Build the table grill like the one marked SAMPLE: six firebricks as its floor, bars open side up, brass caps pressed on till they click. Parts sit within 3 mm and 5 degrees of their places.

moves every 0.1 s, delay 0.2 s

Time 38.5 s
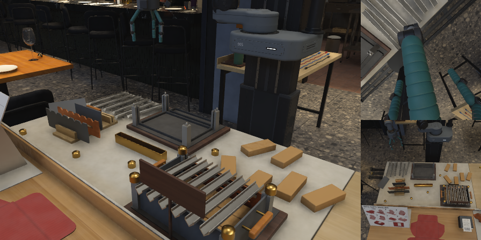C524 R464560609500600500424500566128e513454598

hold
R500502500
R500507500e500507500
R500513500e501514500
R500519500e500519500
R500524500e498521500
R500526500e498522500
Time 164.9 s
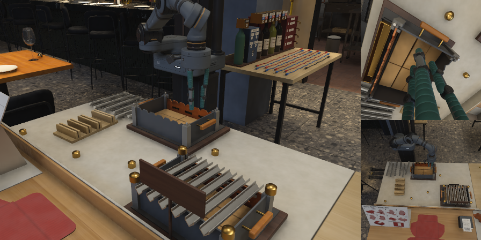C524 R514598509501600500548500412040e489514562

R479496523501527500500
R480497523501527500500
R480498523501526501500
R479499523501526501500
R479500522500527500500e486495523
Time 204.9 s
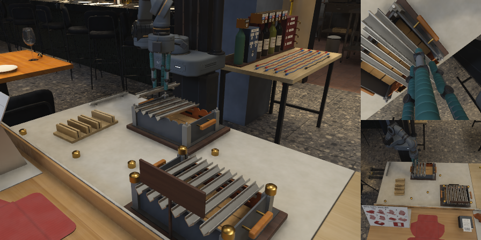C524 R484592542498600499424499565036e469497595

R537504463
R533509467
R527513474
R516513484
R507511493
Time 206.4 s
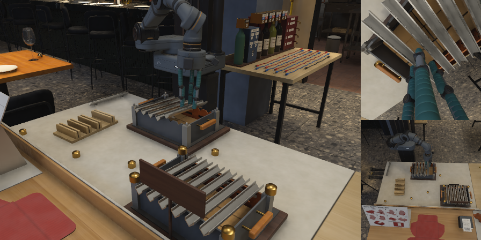C524 R510602517497600495424501565036e486512571

R500504500
hold
R500500500
hold
R500501500500500500510
R500500500500500499505
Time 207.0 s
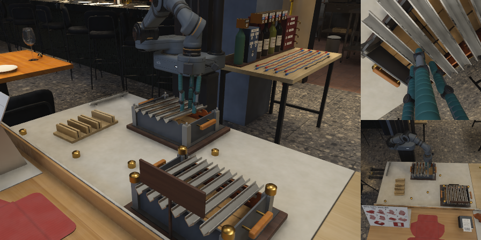C524 R510606517496600495424501565036e486514571

hold
R500500500500500500500
hold
hold
R500496501
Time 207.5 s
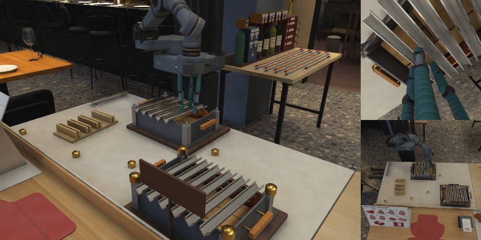C524 R510606517497600495424501565041e486514571

R500491502
R496488505
R490487510500500500508
R479489521
R470492531501500500500
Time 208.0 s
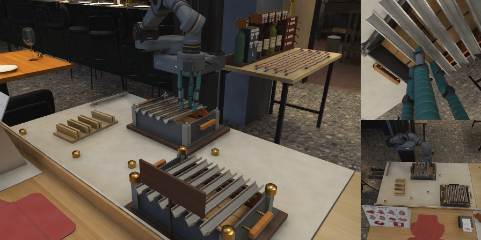C524 R509603518497600494424501565041e485512572

R465494536e477485534
R464496537501501499500
R463499538
R463500537502501500500
R464501537
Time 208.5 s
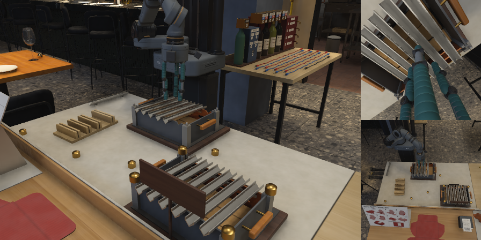C524 R493599534498600494424502565049e474503589

R464501537
R463502538502500500500
R463503538502501499500
R464503537
R464503537
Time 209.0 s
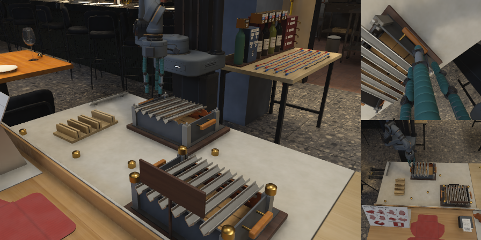C524 R472600555498600496425501566049e464495607

R464504537502501500500
R464505537e489498526
R463506537e489498525
R464507537e488497521
R464508536502501500500e488498519
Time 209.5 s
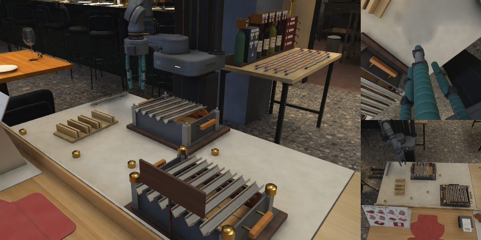C524 R452602575499600497426501567049e456491623

R464508536
R465509537
R465511537
R465513536501501500500
R466515534
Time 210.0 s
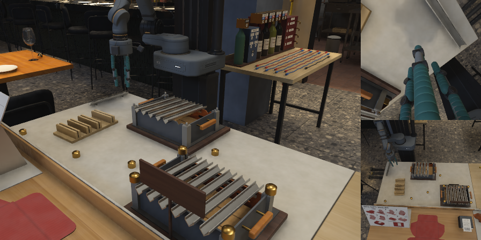C524 R432606595500600498426501567049e449490634

R471517529
R478518523501501501500
R487516514
R494512506501500501500
R498506501
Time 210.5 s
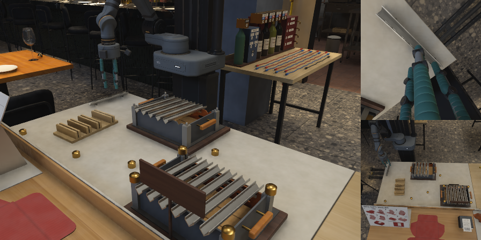C524 R416615612501600499427501568049e438494639

hold
hold
R500500500
R500501500
R500506499
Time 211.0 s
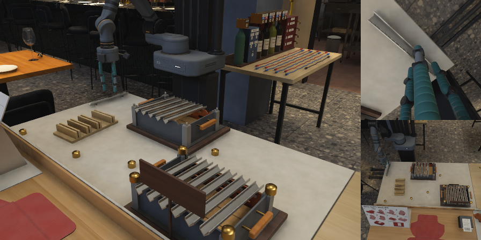C524 R414618613500600500427500568049e436495638

R500511498500499500500
R499515497
R499516498500499500500
R500513499
R500509500
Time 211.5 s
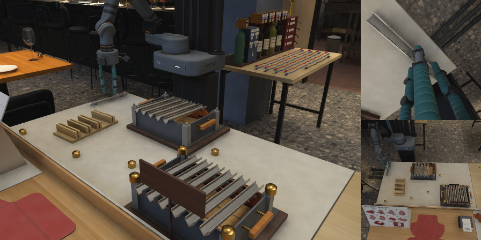C524 R414623613500600500426500568049e434498635

R500505500
hold
hold
R500499500500500500479
hold
R500500500
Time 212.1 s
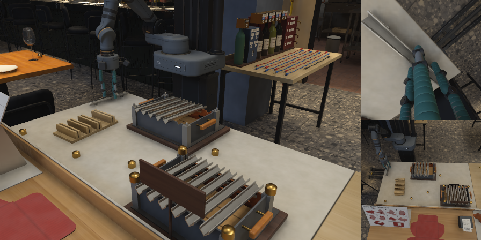C524 R414627612500600500426500567049e432501633

hold
hold
hold
hold
hold
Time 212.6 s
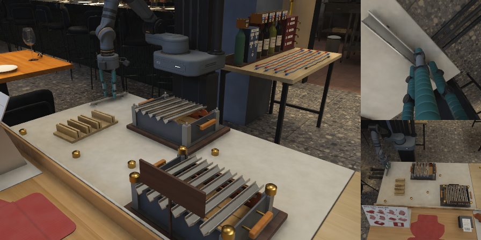C524 R414627612500600500426500567037e432501633

hold
hold
R501492499e506495505
R504483497e512491508
R512473488
R520467479
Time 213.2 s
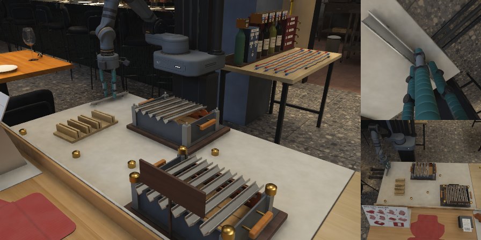C524 R414626612500600500426500567036e433500634

R528468471
R533473467500499500500
R535478466
R535481465499500500500
R535483463
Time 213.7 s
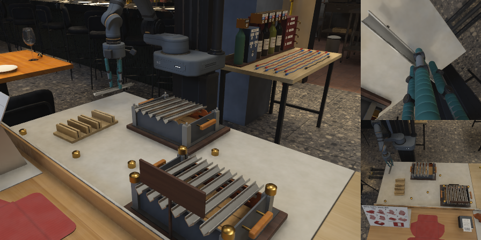C524 R426610600499600500426499567036e445491634

R536485463499499500500
R537487463
R537488463
R538489463e513505481
R537489463498500500500
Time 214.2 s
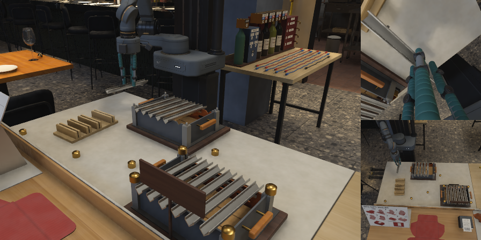C524 R446601581498600500425499567036e454489626

R537490463
R537491462
R537493462499499500500
R538493462
R538494462
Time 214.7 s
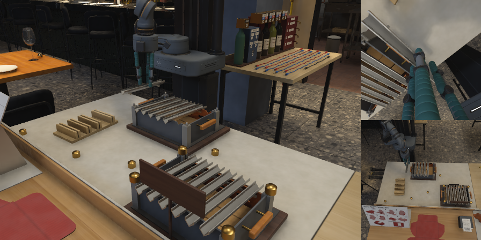C524 R467595560498600499425499567036e461492612

R538495462
R537496462498499500500
R538497462
R538498462
R538500462
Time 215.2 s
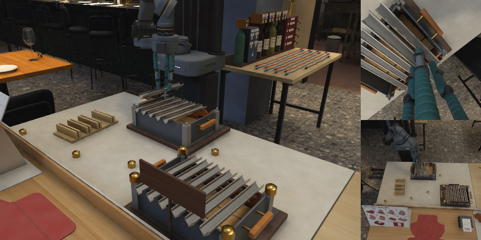C524 R488592540497600498425499566036e471498593

R537503462498499501500e526520467
R536505463e527523467
R533509468
R526513474
R515513483498500500490
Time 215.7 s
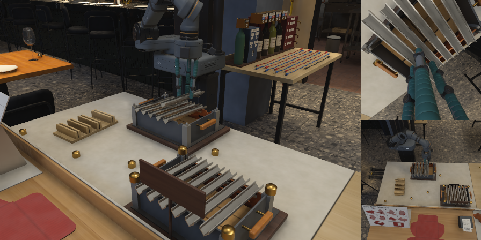C524 R509593519496600498424499565036e485509573

R506510492
R501505498
hold
hold
hold
